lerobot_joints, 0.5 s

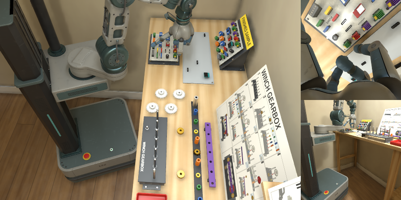R joints 39 -46 6 115 -1 60 28, 512 -60 872, -1 1 -100, 94 -35 -1, 84, tips 0 -126 136, 22 0 157, 0 -23 110, -22 0 157. Torso joints 477. Base. Camera 113 -912 1725, 17 57 -81, 96 -29 -1
{"j1.pos": 38.9, "j2.pos": -46.2, "j3.pos": 5.6, "j4.pos": 114.6, "j5.pos": -0.9, "j6.pos": 60.1, "j7.pos": 28.5, "grip.pos": 53, "thumb_x.pos": 0.0, "thumb_y.pos": -126.4, "thumb_z.pos": 135.6, "index_x.pos": 22.5, "index_y.pos": 0.0, "index_z.pos": 157.4, "middle_x.pos": 0.0, "middle_y.pos": -23.2, "middle_z.pos": 109.6, "ring_x.pos": -22.1, "ring_y.pos": 0.0, "ring_z.pos": 157.5, "t1.pos": 477.1, "forward.pos": 0.0, "left.pos": 0.0, "turn_left.pos": 0.0}

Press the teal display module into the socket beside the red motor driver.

{"j1.pos": 42.5, "j2.pos": -33.0, "j3.pos": 21.3, "j4.pos": 93.7, "j5.pos": -0.1, "j6.pos": 65.0, "j7.pos": 11.0, "grip.pos": 53, "thumb_x.pos": 0.0, "thumb_y.pos": -126.3, "thumb_z.pos": 135.7, "index_x.pos": 22.5, "index_y.pos": 0.0, "index_z.pos": 156.8, "middle_x.pos": 0.0, "middle_y.pos": -23.1, "middle_z.pos": 109.8, "ring_x.pos": -22.0, "ring_y.pos": 0.0, "ring_z.pos": 157.5, "t1.pos": 477.1, "forward.pos": 0.0, "left.pos": 0.1, "turn_left.pos": 0.0}
